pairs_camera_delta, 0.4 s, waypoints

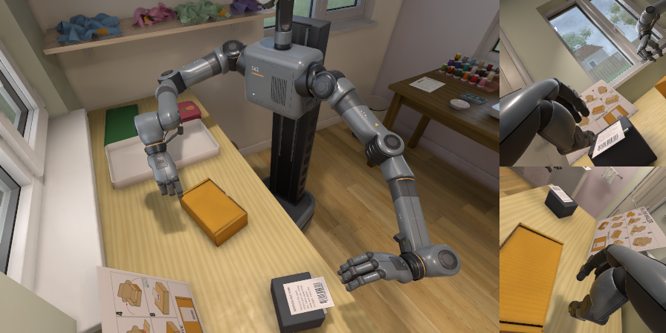R -242 78 833, 2 73 69, 40 62 -67, 21, tips 17 20 123, 26 72 125, 6 44 75, -13 40 66. L 246 275 639, -77 55 32, 61 50 61, 24, tips 17 -27 123, 25 -67 124, 6 -67 125, -14 -67 121. Base. Camera 783, -2 -73 -69

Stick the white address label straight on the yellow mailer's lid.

R: position x=-1 y=+0 z=+0 rotation rx=+0.1 ry=+0.0 rz=+0.0 grip=-1 thumb thumb_x=+0 thumb_y=+0 thumb_z=+0 index index_x=+1 index_y=+0 index_z=+0 middle middle_x=+0 middle_y=+0 middle_z=+0 ring ring_x=+0 ring_y=+0 ring_z=+0 | L: position x=-3 y=+41 z=+39 thumb thumb_x=+0 thumb_y=+0 thumb_z=+0 index index_x=+0 index_y=+0 index_z=+0 middle middle_x=+0 middle_y=+0 middle_z=+0 ring ring_x=+0 ring_y=+0 ring_z=+0 | base forward=+0 left=+0 turn_left=+0.0
